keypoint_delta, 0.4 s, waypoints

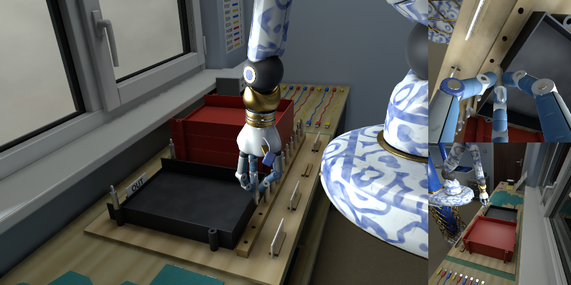R 59 406 634, -8 100 3, -90 -9 42, 8, tips 0 -13 146, 10 6 146, -10 6 146. Base. Camera 519, -4 42 90, 100 8 0

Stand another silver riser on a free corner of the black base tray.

R433479449493499503507500496t500514492i482489488m518489488 B500500500
